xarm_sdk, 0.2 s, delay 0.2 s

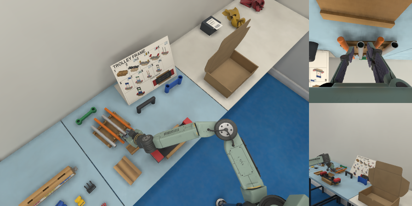R 927 171 49, 70 11 -71, -16 99 0, 35. Base. Camera 574 311 1142, 32 -33 -89, -68 -74 3
arm.set_servo_cartesian([927.1, 171.0, 48.7, -179.7, 45.0, -170.5])
arm.set_gripper_position(249)
base.move(0.0, 0.0, 0.0)

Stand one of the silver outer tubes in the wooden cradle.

arm.set_servo_cartesian([942.7, 173.9, 32.1, -179.8, 45.2, -170.5])
